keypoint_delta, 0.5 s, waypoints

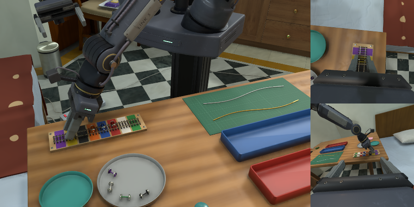R -274 333 852, 45 28 -85, -89 13 -43, 110. L -216 495 565, -44 88 -16, -34 0 94, 24. Camera 523, 0 59 81, 100 0 0

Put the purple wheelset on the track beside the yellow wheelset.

R500500500500500500500500500 L500500501494499513505499485
